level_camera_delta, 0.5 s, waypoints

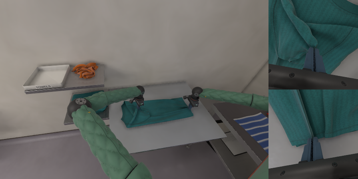R 549 921 762, 0 100 -1, -14 0 99, 3. L 52 894 739, 0 100 0, -41 0 91, 2. Base. Camera 966, 1 67 74, 100 -2 0

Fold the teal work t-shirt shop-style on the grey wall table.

R499514512500500500499 L495528535501493500498 B500500500
